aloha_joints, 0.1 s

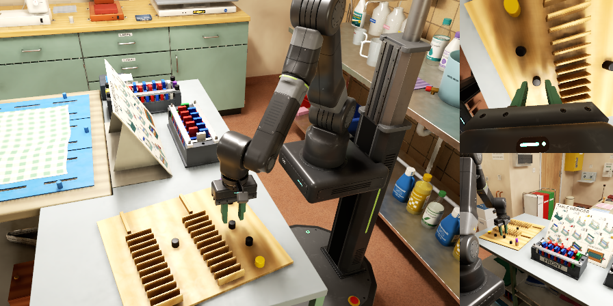R joints -36 40 97 0 43 -53, 464 210 890, 0 0 -100, 100 -2 0, 35. Torso joints 467. Base. Camera 730 931 1630, -27 -78 -57, -95 31 3
[-0.624, 0.696, 1.685, -0.004, 0.758, -0.924, 0.32, 0.467, 0.000, 0.000, 0.000]

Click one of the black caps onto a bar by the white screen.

[-0.621, 0.709, 1.687, -0.004, 0.743, -0.928, 0.32, 0.467, 0.000, 0.000, 0.000]
